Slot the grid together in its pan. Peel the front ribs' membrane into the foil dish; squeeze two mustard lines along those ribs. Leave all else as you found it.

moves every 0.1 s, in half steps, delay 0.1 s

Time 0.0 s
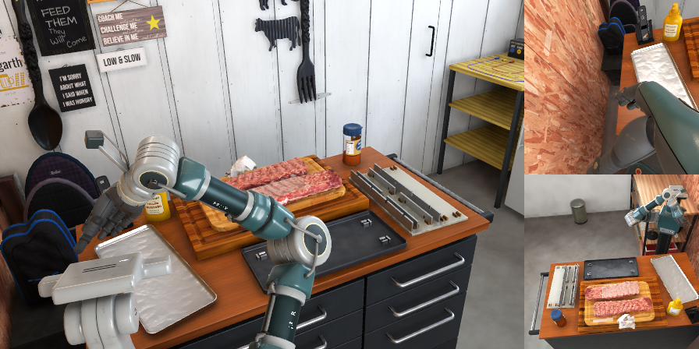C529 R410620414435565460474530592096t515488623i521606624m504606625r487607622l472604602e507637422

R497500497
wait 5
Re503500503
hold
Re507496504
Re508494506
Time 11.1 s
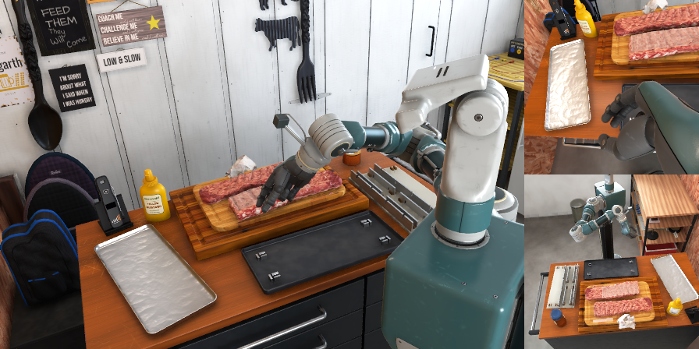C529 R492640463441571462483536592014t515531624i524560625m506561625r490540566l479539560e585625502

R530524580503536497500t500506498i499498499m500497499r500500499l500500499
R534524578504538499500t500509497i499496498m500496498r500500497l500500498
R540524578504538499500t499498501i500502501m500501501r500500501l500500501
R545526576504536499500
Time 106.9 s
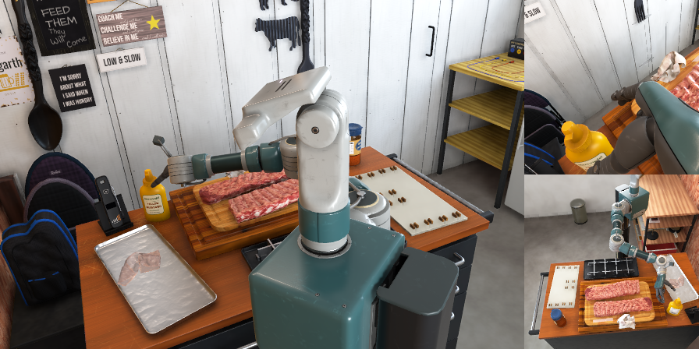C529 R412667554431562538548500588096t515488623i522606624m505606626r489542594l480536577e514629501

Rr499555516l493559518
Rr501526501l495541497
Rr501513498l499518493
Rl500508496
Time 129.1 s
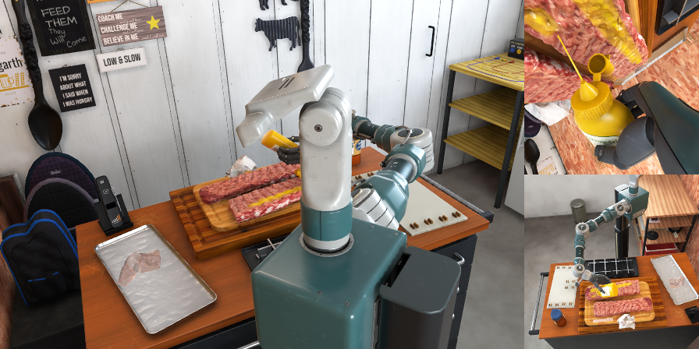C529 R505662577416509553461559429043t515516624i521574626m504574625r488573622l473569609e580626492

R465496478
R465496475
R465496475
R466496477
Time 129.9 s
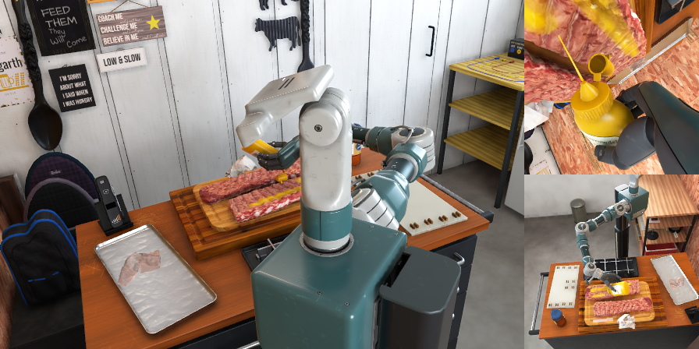C529 R489662569416508553461559429043t515516624i521574626m503574625r488573622l473569609e581626492

R466496477
R465496475
R465496475
R465496475
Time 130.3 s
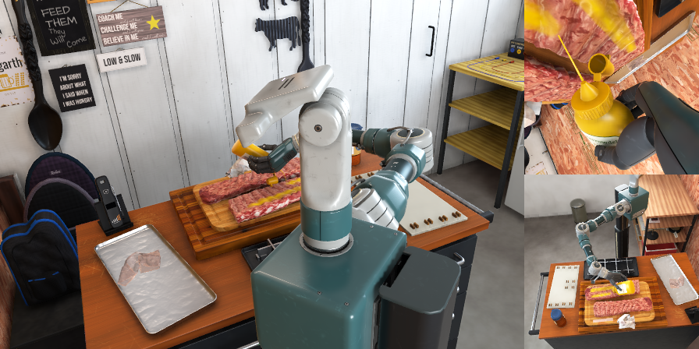C529 R481662564416508553461559429043t515516624i521574626m503574625r488573622l473569609e580627492

R466496477
R465496475
R465498475
R465498475499500499500
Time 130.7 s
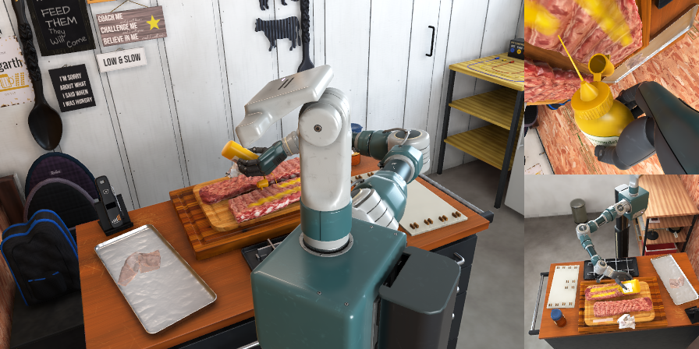C529 R474662560416508553461559429043t515516624i521574626m503574625r488573622l473569609e578628493

R466496477e486504508
R465496475e486502508
R465496475
R466496474
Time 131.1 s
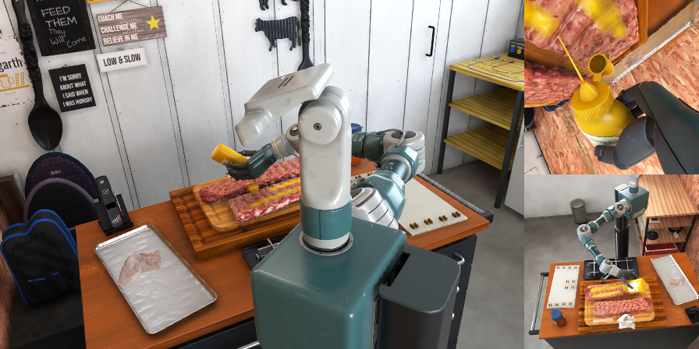C529 R465662555416509553461558429043t515516624i521574626m503574625r488573622l473569609e575629495

R468496475
R466498474
R465496475
R465496475
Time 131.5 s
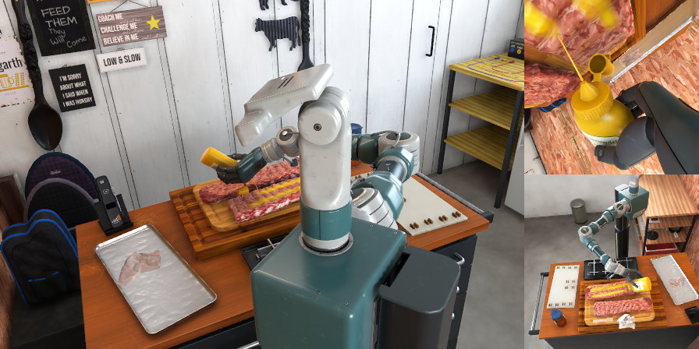C529 R459662552416509553461558429043t515516624i521574626m503574625r488573622l473569609e573630496

R466496474
R468496475
R469496477
R482496484
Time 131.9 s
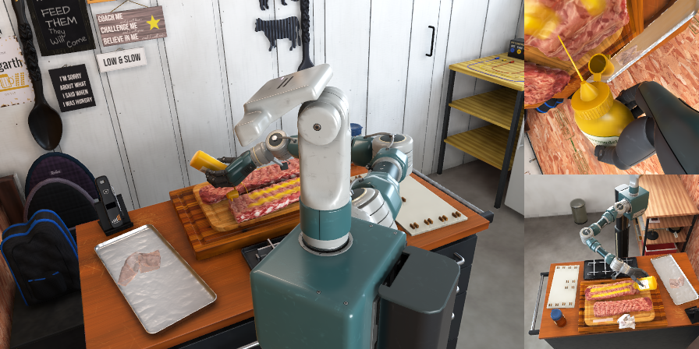C529 R451662547416509553461558429043t515516624i521574626m503574625r488573622l473569609e570632497

hold
Rt501527494m501490497r499497500
hold
hold
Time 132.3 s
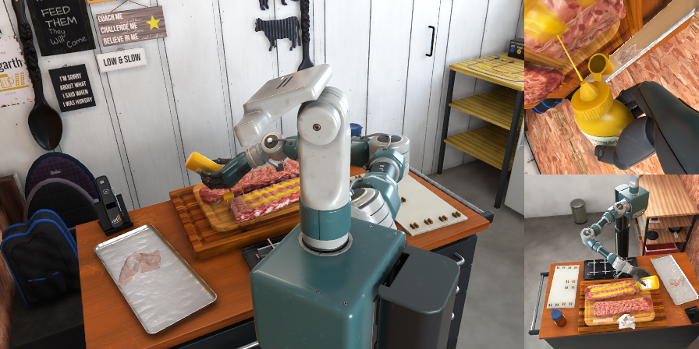C529 R449662545416509553461558429043t515516624i521574626m504574625r488573622l473569609e569632497

hold
R489498488t499523495i500487497m500491497r500497499
R480496483t499520497i500489498m500492498
R480496483t499517497i500490498m500493498
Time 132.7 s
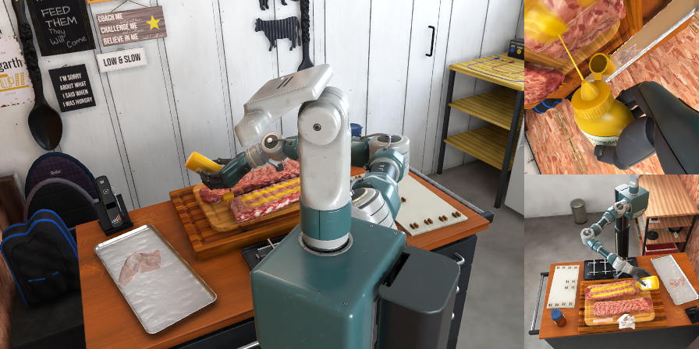C529 R448662545416509553461558429043t516516624i521574626m504574625r487572622l473569609e568632498

R486496488t498516497i500491498r500498500
R493496493t498515497r500499500
R497496494t498514498m500494498
hold
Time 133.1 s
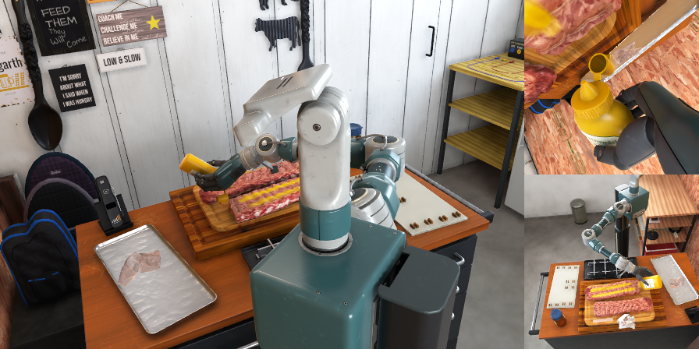C529 R445662543416509553461558429043t516515624i522574626m504574625r487573622l473569609e566633498

Rt498513498i499492498
R500496494503498497500t498514498
R500486489510494487500t498515498i499491499
R499474482517488478500
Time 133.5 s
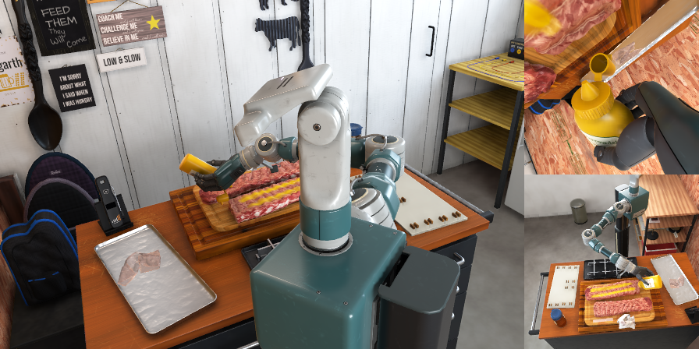C529 R445662543415510553463560429044t516515624i521574625m504574625r487573622l473569609e566633498

R495470480522486473500
R493474481523486472500
R493476484524486474500
R492476489524484474500
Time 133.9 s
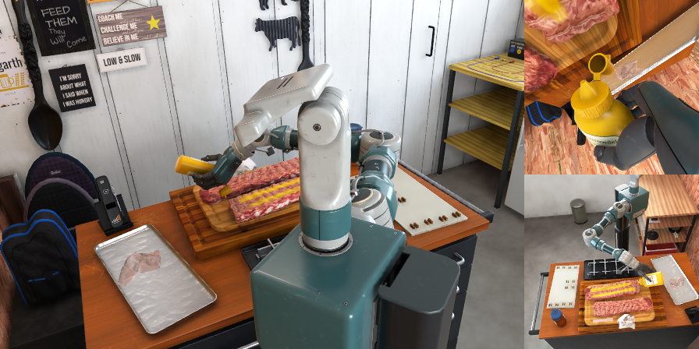C529 R444657539413518546483576438044t515515624i521574626m504574625r487573622l473569609e563630500

R489480488524484474500
R486482491524484476500
R483484491526484478500
R483486494526482478500
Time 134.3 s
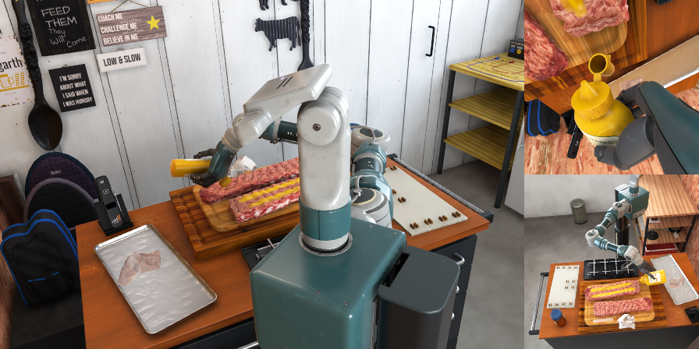C529 R441654538412527539506588452044t515515624i521574626m504574625r487573622l473569609e556628502

R480490494526482478500e457488508
R479490495526482478500e459484506
R479490498524482479500
R479494498524480479500
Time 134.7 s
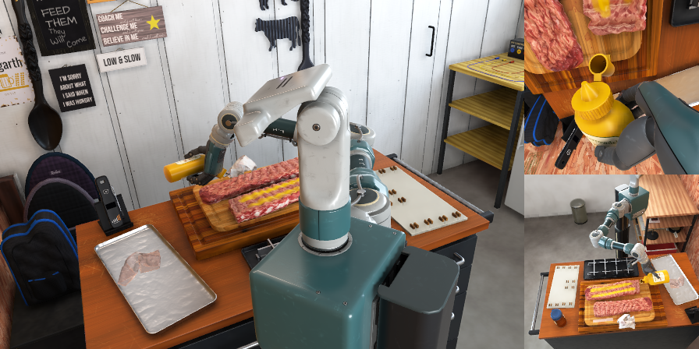C529 R436652537412535533526592472044t514515624i521574626m504574625r487573622l473569609e547626503

R477496500526480481500
R476494501527480482500
R476496501527480482500
R476498501527478482500
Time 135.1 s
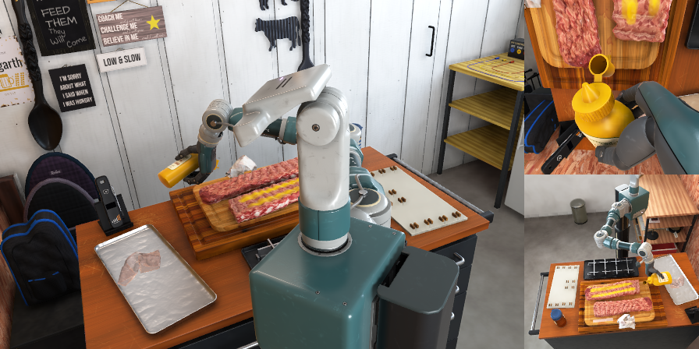C529 R431652538413542526543590495044t514515624i521574626m504574625r487574622l473569609e538624504

R476498504526478483500
R476500504527478485500
R476500504529478486500
R476502504527478488500
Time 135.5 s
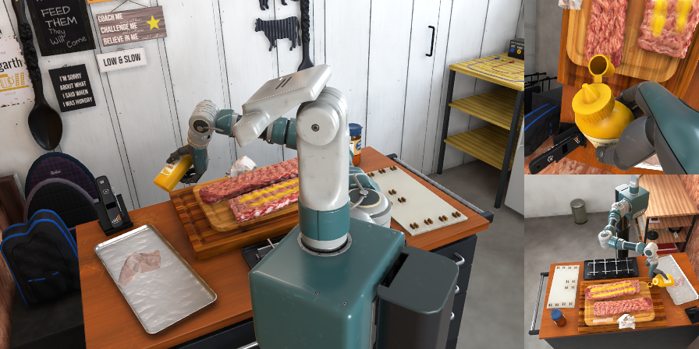C529 R425654540415549520553581525044t513515624i521574626m504574625r487574622l473569609e529622504

R477502505527478488500
R477504508527476488500
R476504507526476489500t502515498i500491498
R476504507527476491500
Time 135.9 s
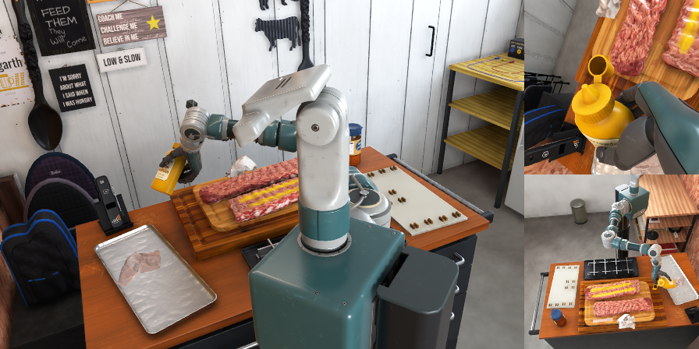C529 R419655542417553515553569549044t513515624i521574626m504574625r487574622l473569609e525622503

R474506508527474491500
R476508509527474491500
R476510509527476491500
R476508509526476492500t503515498
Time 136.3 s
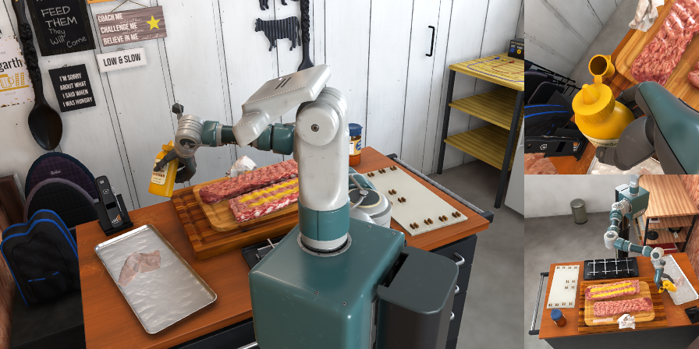C529 R414657544418557511547555569044t513515624i521573626m504574625r487574622l473569609e522622503

R474510511526474492500
R476514515527474493500
R474518514527474493500
R474520517527474493500
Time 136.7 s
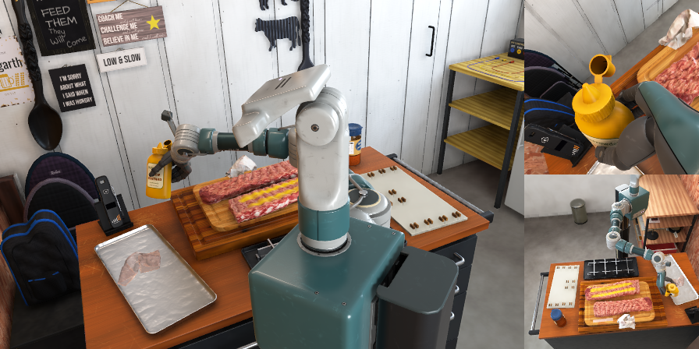C529 R408662548420560505532534588044t514515624i521574626m504574625r487573622l473569609e518624502

R474524519527474496500
R473528521527474496500
R473536524527472496500
R473540526527472499500
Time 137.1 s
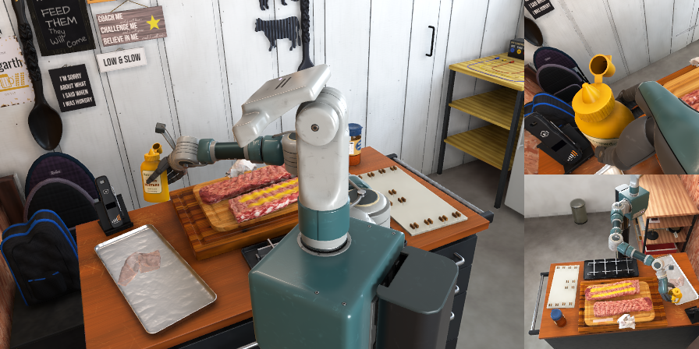C529 R402668552422562502516517597044t514515624i521573626m504574625r487573622l473569609e515627501

R476550524524476499500
R480556519520480500500
R486558511513488502500
R496550504506494500500
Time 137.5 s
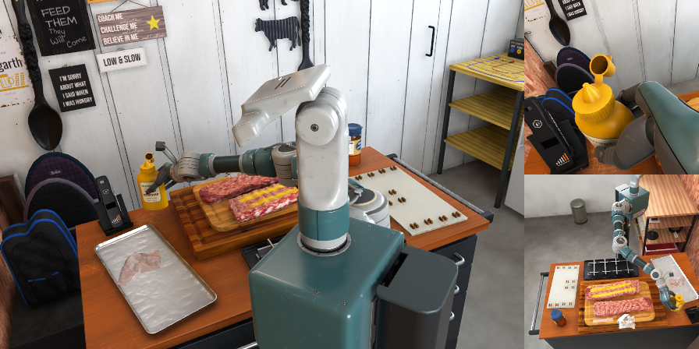C529 R397680558422563498498501600044t514515624i521573626m504574625r487573622l473569609e509633499

R501528499
hold
Rt503516498
hold
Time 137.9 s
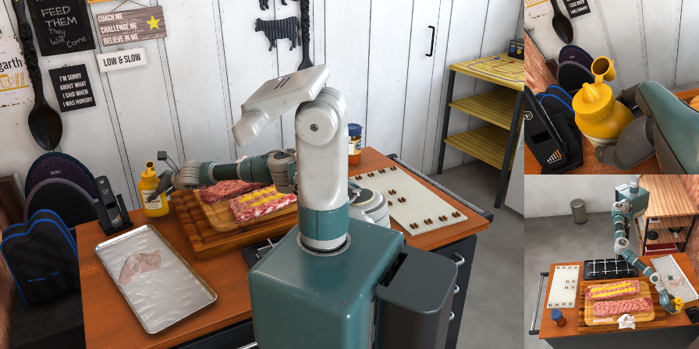C529 R396685558422563497497500600044t514515624i521573626m503574625r487573622l473569609e507637497

hold
hold
hold
R504496493
hold
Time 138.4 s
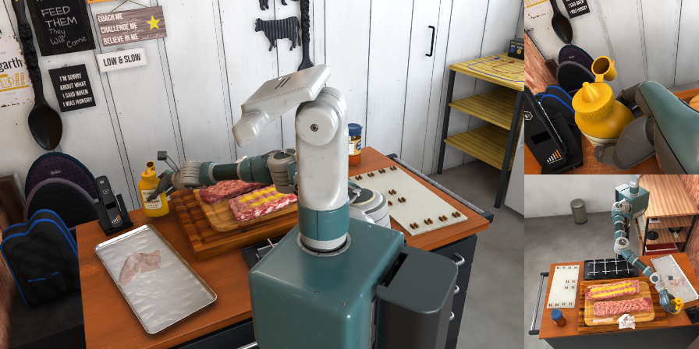C529 R396685559423563498497500600044t515514624i521573626m504574625r487573622l473569609e507637497

hold
hold
R503504494
R503510494500500497500
R501514496
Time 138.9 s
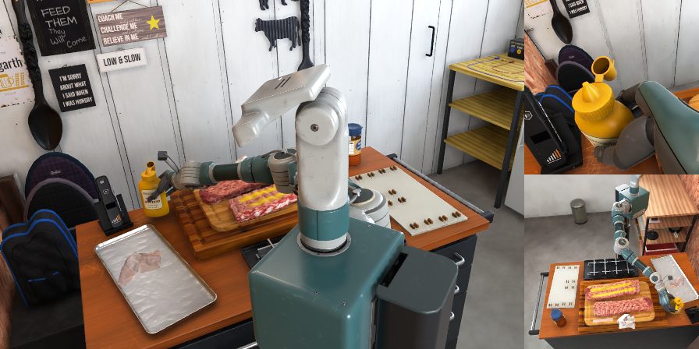C529 R397686558423563498497500600044t515514624i521573626m504574625r487573622l473569609e507637497

R501512496500500497500
R502514493500500497500e483500494
R502512493500500497500t501512499i500493499m500496499r501498500
R500506494t500504500i500498500m500499500r500499500
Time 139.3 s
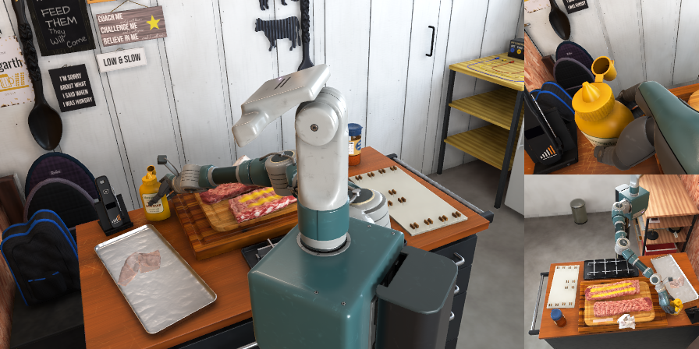C529 R397690558424565497497501600044t515514624i521573626m503574625r487573622l473569609e504638496

R503502494t500499500i500501500m500501500r500501500l500501500
Rt500499500i500502500m500502500r500502500l500502500
Rt500499500i500502500m500502500r500503500l500503500
Rt500499500i500503500m500503500r500503500l500503500
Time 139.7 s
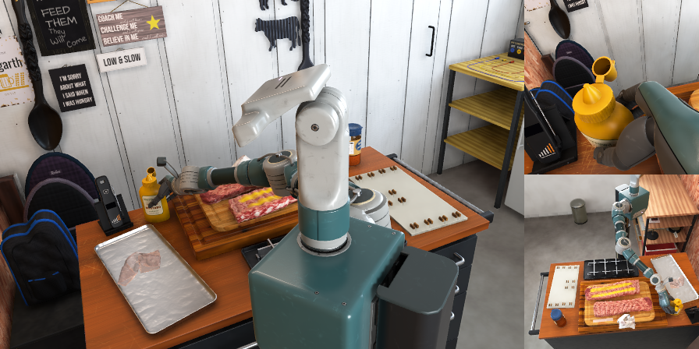C529 R396691558424565497497500600047t515512625i521575626m503575625r487573622l473570609e504638496

Rt500496500i500507500m500506500r500507500l500507500
Rt500490499i500512500m500511500r500513500l500517500
Rt500487500i500516500m500515500r500516500l500521498
Rt500492500r500513500
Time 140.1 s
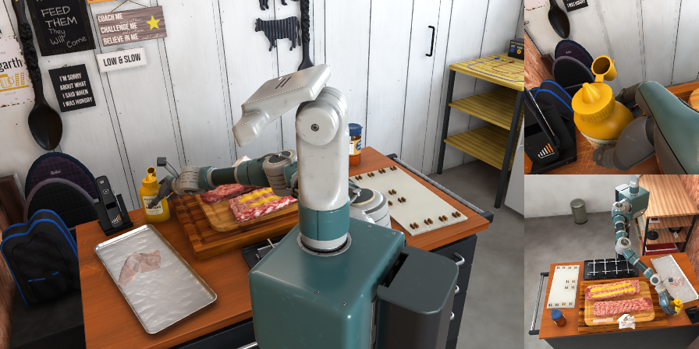C529 R397691558425566497497501600063t515506624i521584626m503583625r487584622l472584610e504638496

hold
Rm501503500
Rl500501500
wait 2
R509476494500502506500t500494500i500506500m500507500r500507499l500505498
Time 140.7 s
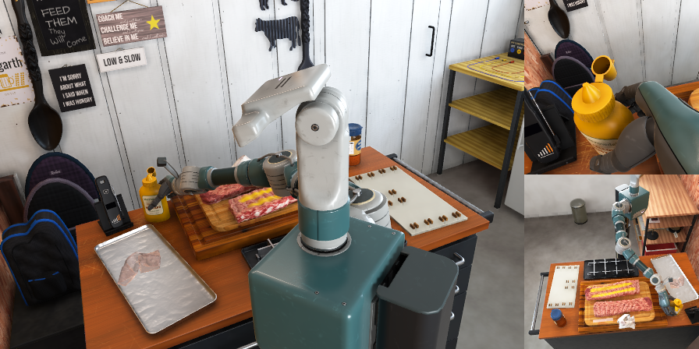C529 R397691558425566497497501600078t515500625i521593626m504593625r487594622l472595607e504638496

R511454495500504514500t500488499i500508500m500512500r500510500l500508496
R514442497501504516500i500508499m500512500
R510444499501502513500i500507499r500507500l499507496
R504446501r500504500
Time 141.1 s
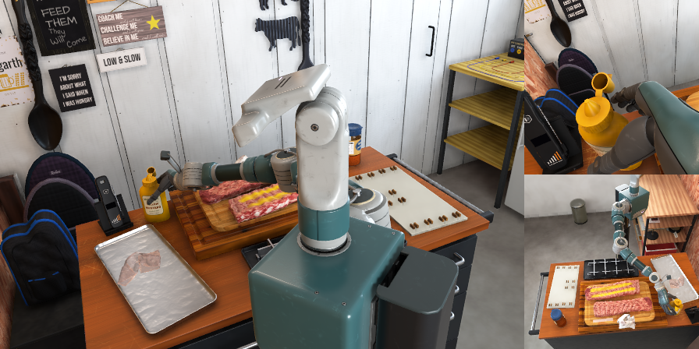C529 R398683559420560499499500600096t515490624i521602625m504604626r487603622l473600605e510637498

R500452500
R501454496
R502456490
R503458483
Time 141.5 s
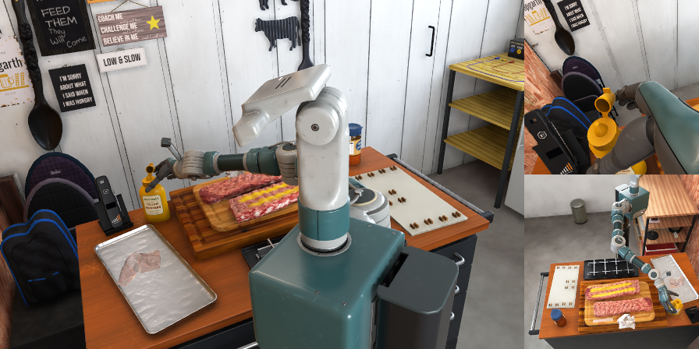C529 R398672559418557500500500600096t515488623i521606624m504606625r487607622l472602604e513631500

R502462476
R500464472
R498466469
R493466470
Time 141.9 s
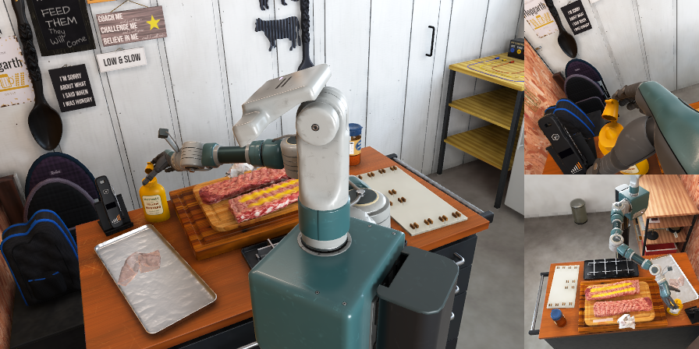C529 R398665556418557500500500600096t515488623i521606624m504606625r487607622l472602604e515629501

R486468474
R481470480
R479472481
R485480479
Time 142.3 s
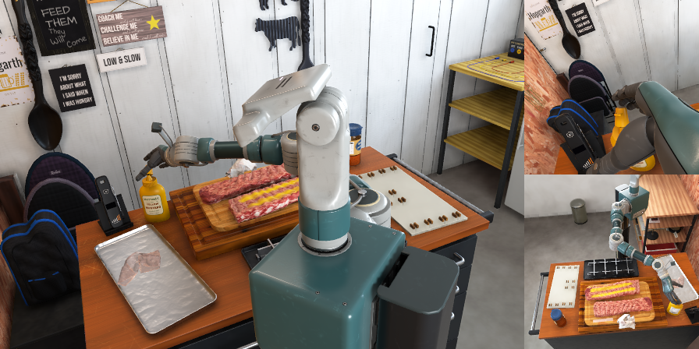C529 R396658551418557500500500600096t515488623i521606624m504607625r487607622l472602604e514626501

R492490474
R498498474
R500504477
R500510483
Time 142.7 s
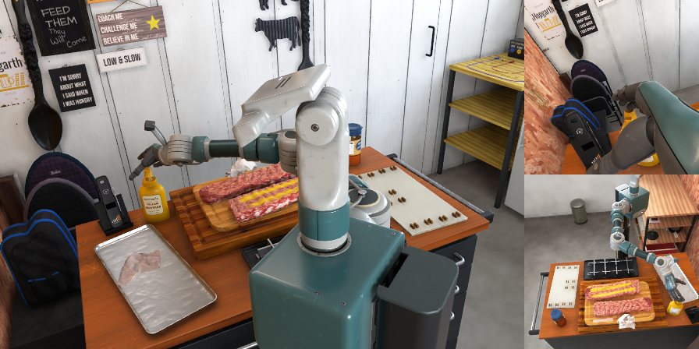C529 R393655547418557500500500600096t515488623i521606624m504607625r487607622l472602604e513625500

R500510486
R502508490
hold
Rr499499500
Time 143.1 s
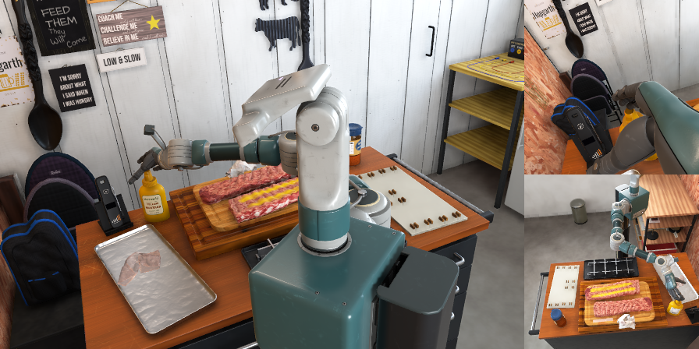C529 R393657544418557500500500600096t515488623i521606624m504607625r488608622l472602604e513626500

hold
hold
Rr498499500
hold
Rr498498500
Rr497498501
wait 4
Rr497498501
hold
hold
R501498496r497497501
R500480494
R503458492
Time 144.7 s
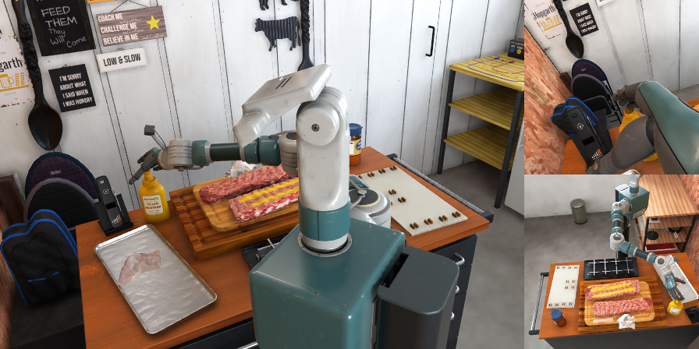C529 R393657544418557500499499600096t515488623i521606624m504607625r488607622l472602604e513626500

R506446480499504499500r499499500
R513446468499508499500r502501499
R522458442500512497500r502502499e511474503
R530470424500514494500
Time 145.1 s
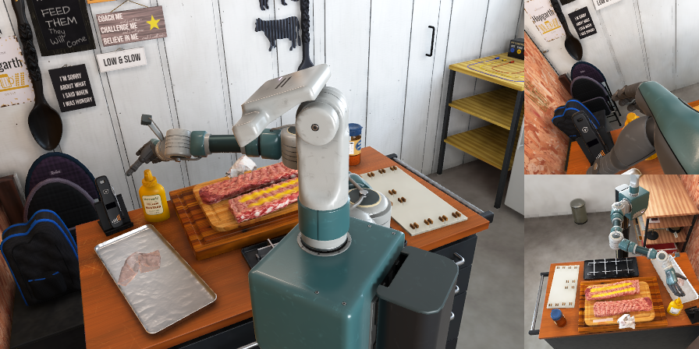C529 R394648541419558502502500600096t515488623i521606624m504607625r486605622l472602604e515622501

R534478414499516493500r501501500
R534484411499518493500
R534484411500518494500
R533486416500516494500
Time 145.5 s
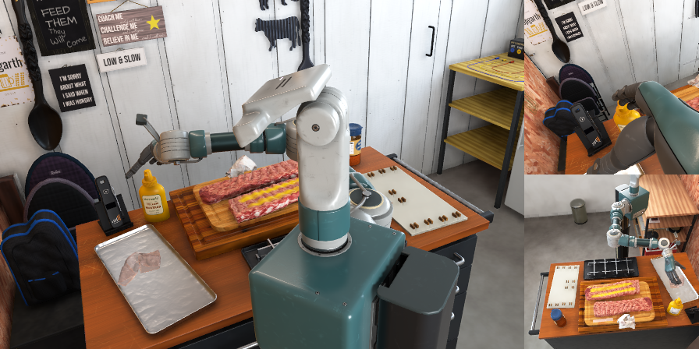C529 R402643525422561511515500599096t515488623i521606624m504607625r487607622l472602603e517618501

R527488430500514494500
R519492448499510496500
R510496470
R503498489499502499500
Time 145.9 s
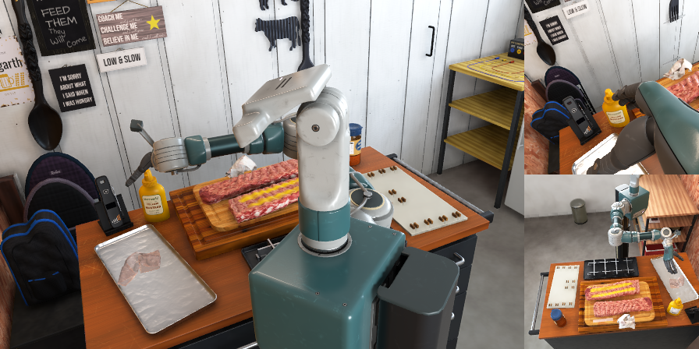C529 R408640511426564520525500597096t515488623i521606624m504607625r488607622l472602603e515615500

hold
R499498496
hold
hold
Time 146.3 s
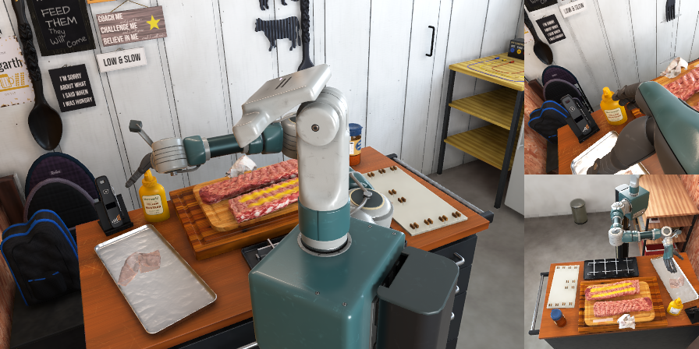C529 R408640510426564520526500597096t515488623i521606624m504607625r488607622l472602603e514615500

hold
R500498497
hold
hold
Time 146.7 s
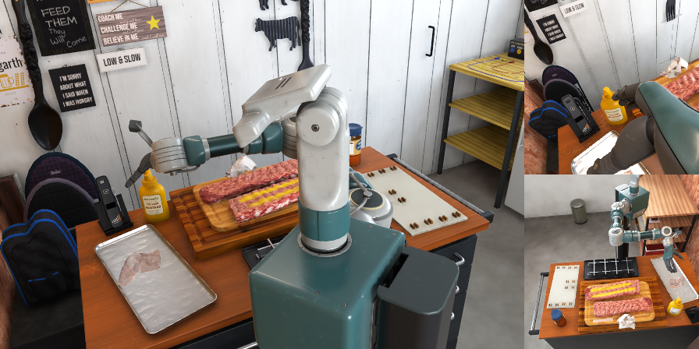C529 R408640510426564520526500597096t515488623i521606624m504607625r488607622l472602603e514615500

hold
hold
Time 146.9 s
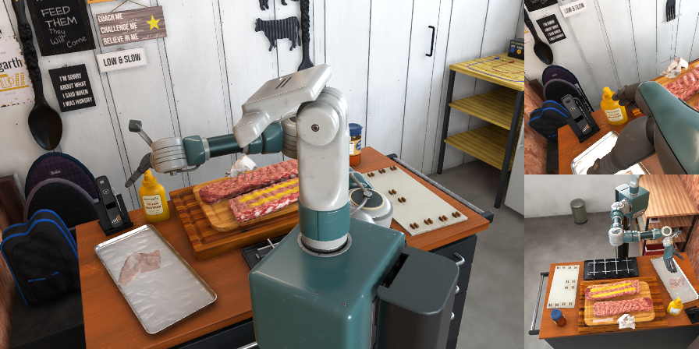C529 R408640510426564520526500597096t515488623i521606624m504607625r488607622l472602603e514615500

hold
hold
hold
hold
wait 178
done
